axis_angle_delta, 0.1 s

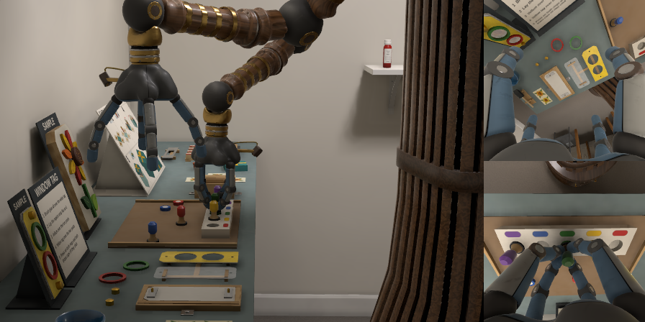R 452 -243 858, 5 2 -100, 85 53 5, 5, tips 0 -12 178, 21 -1 178, -2 13 178, -12 0 174. L 658 163 1079, 0 0 -100, 0 -100 0, 195, tips 0 110 179, 110 0 179, 0 -110 179, -110 0 179. Base. Camera 778 1675 1365, -20 -96 -20, -98 21 0

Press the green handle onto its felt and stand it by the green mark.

right position: -0.1 0.1 -0.6; gripper: 0.0; thumb: 0.0 0.8 -0.4; index: -1.0 -0.2 -0.5; middle: 0.3 -1.1 -0.6; ring: 0.2 0.0 -0.1
left position: 0.0 0.0 0.0
base: 0.0 0.0 0.0
